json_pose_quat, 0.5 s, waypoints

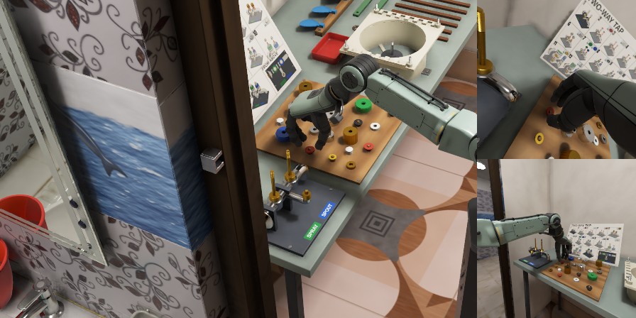R 337 458 41, 0 0 -100, 38 93 0, 29, tips 20 32 149, 31 80 150, 8 80 150, -13 48 80. Camera -1084 283 1347, 71 18 -68, 15 -98 -10
{"arm": {"position": [0.337, 0.458, 0.041], "rotation": [0.002, 0.192, 0.981, 0.001], "gripper": 0.029, "thumb": [0.020, 0.032, 0.149], "index": [0.031, 0.080, 0.150], "middle": [0.008, 0.080, 0.150], "ring": [-0.013, 0.048, 0.080]}}

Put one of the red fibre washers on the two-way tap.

{"arm": {"position": [0.337, 0.458, 0.016], "ring": [-0.013, 0.048, 0.079]}}
